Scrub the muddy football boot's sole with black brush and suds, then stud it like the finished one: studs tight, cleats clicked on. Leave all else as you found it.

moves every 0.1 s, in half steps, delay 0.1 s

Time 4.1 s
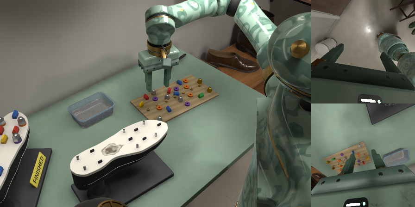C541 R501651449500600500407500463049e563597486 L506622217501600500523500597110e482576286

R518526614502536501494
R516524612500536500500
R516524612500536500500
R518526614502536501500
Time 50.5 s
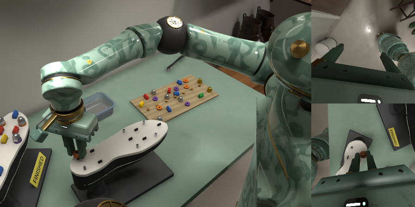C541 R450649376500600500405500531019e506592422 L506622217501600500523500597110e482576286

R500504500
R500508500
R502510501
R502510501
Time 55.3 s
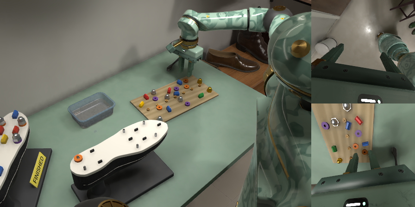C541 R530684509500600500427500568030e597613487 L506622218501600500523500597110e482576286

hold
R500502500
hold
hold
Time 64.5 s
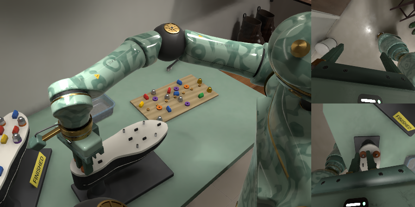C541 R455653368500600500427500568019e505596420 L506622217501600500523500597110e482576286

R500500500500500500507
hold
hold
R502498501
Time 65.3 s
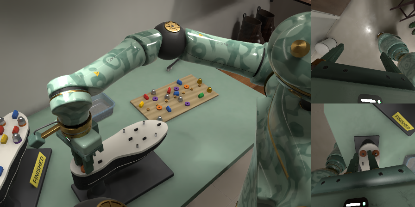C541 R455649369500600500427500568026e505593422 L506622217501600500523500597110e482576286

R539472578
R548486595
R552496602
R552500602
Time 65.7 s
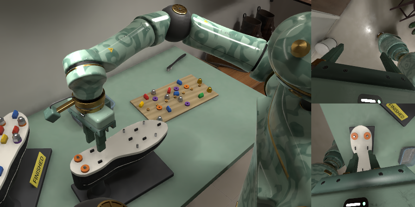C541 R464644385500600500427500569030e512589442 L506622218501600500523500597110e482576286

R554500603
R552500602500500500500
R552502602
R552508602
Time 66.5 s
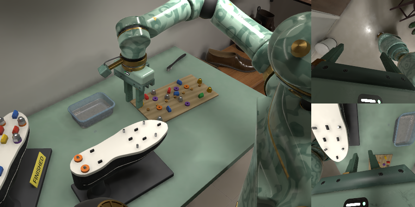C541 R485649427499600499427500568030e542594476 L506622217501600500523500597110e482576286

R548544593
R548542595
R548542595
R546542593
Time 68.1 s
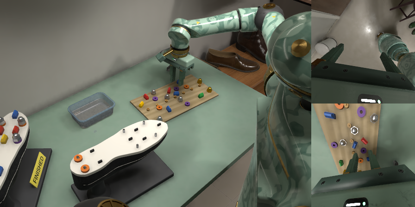C541 R521686496500600500427501568030e589612489 L506622218501600500523500597110e482576286

hold
hold
hold
hold
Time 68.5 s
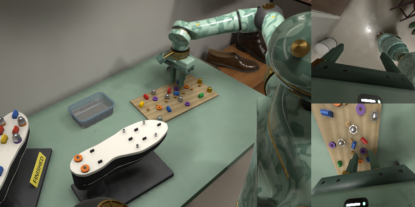C541 R521686497500600500427500568030e589612489 L506622218501600500523500597110e482576286

R499500498
hold
hold
R501498498
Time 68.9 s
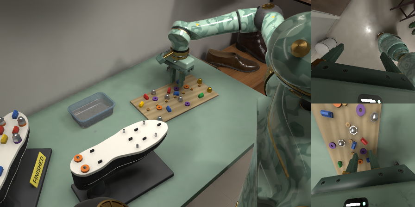C541 R520686496500600500427500568030e589612489 L506622218501600500523500597110e482576286

hold
hold
R502508501
R502520501
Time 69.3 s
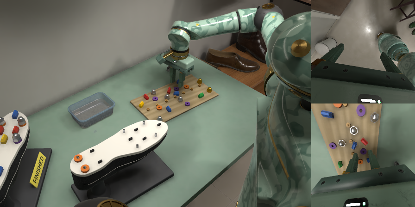C541 R520686496500600500427500568030e589612489 L506622217501600500523500597110e482576286

R502528501
R499528502
R502518501
hold
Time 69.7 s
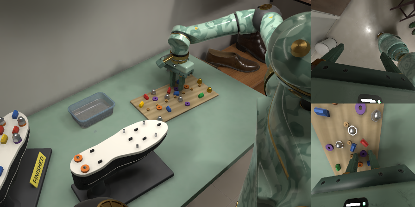C541 R521692496501600500427500568030e588612489 L506622218501600500523500597110e482576286

R501500498
R500500500500500500469
hold
hold
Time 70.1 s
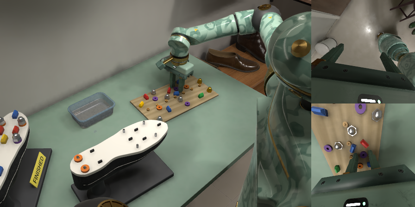C541 R521692496500600500427500568019e587612489 L506622217501600500523500597110e482576286

hold
hold
hold
R500482500
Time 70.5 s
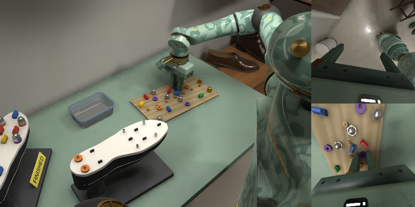C541 R521692496500600500427500568019e587612489 L506622217501600500523500597110e482576286

R499464496
R490446475
R480436449
R470438426
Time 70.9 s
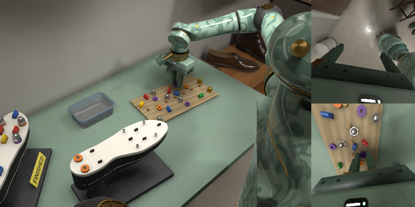C541 R519684493500600500427500568019e588611489 L506622218501600500523500597110e482576286

R463446412
R460450407e450478503
R458450406
R460450407
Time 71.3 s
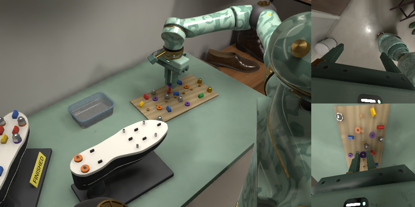C541 R511673475500600500427500568019e579607489 L506622218501600500523500597110e482576286

R461454405
R461452405
R460452407
R461452405e421466477
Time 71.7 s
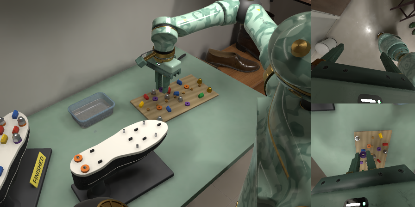C541 R502662455500600501427500568019e564602487 L506622218501600500523500597110e482576286

R460452407
R458450406
R460450407
R461452405
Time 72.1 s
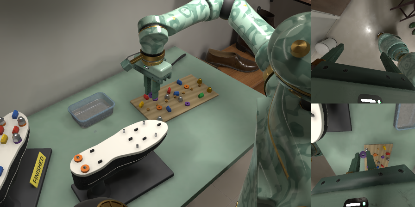C541 R493652435500600501427500568019e547595479 L506622218501600500523500597110e482576286

R459456405
R457470402
R458484400
R459498403
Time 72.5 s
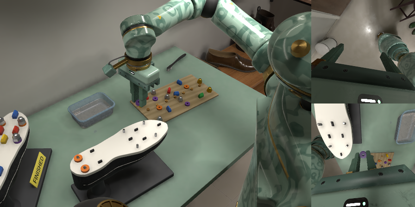C541 R484645415500600501427500569019e530590466 L506622217501600500523500597110e482576286

R463508414
R474520442
R487526470
R496520491
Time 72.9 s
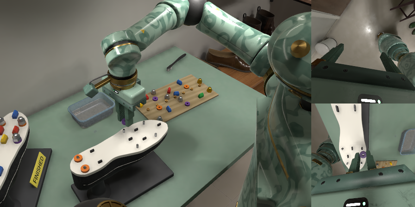C541 R477647400500600501427500568019e520592456 L506622217501600500523500597110e482576286

hold
hold
hold
hold
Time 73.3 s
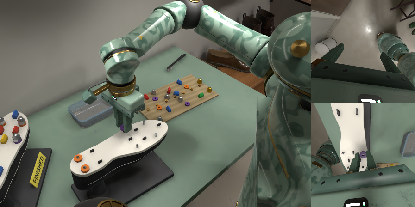C541 R477649399500600500427500569019e520592456 L506622217501600500523500597110e482576286

hold
R501500504
hold
hold
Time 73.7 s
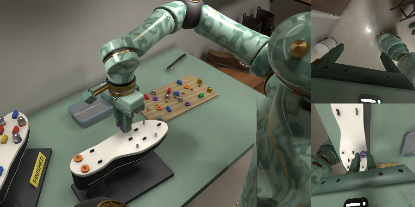C541 R477649399500600500427500569019e520593457 L506622217501600500523500597110e482576286

hold
hold
R501502498
R501506498
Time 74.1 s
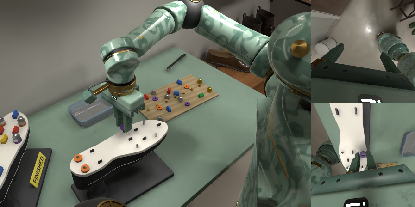C541 R477649399500600500427500568019e520593457 L506622217501600500523500597110e482576286

R500508500
R500510500
R502510501
R502510501
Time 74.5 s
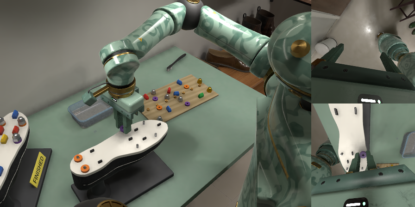C541 R476651399500600500427500569019e520594457 L506622217501600500523500597110e482576286

R502510501
R500508500
R500504500
hold
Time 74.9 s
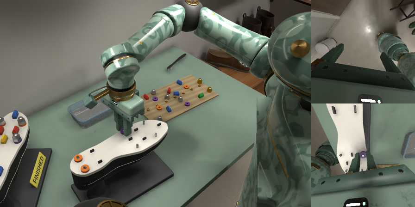C541 R476653399500600500427500568019e520595457 L506622217501600500523500597110e482576286

hold
hold
R502500501500500500510
R502500501500500500508
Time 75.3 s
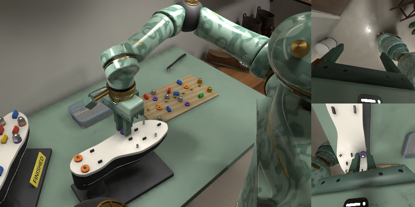C541 R476653399500600500427500568019e520595457 L506622217501600500523500597110e482576286

hold
hold
R501496498
R501482498
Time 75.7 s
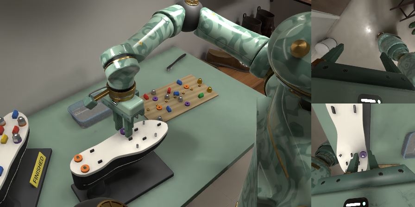C541 R476653399500600500427500568027e520595457 L506622217501600500523500597110e482576286

R503466505
R508458527500510500500
R516462552500522500504
R521476572500532500500
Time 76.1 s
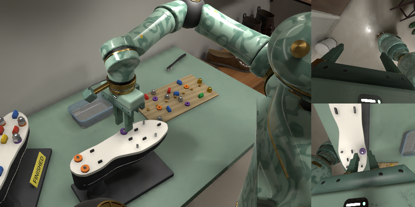C541 R477646403500600500431500572027e524591460 L506622217501600500523500597110e482576286

R524492583501538498500
R523512587501540498500
R524526583500538500500
R523538578500538500500
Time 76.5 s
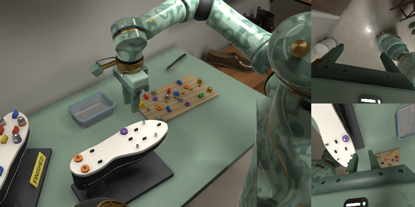C541 R482646420500600500452500588031e535594472 L506622217501600500523500597110e482576286

R521542578500540500500
R522544576501540498500
R523544578501538498500
R523544578502538501500
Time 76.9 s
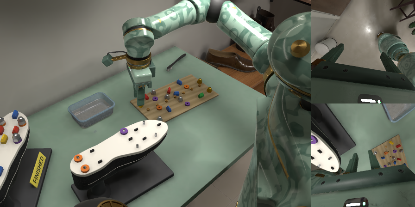C541 R487655436500600499480501598031e546600480 L506622217501600500523500597110e482576286

R522544576502538501500
R522544576500540500500
R521544578500540500500
R521544578500538500500
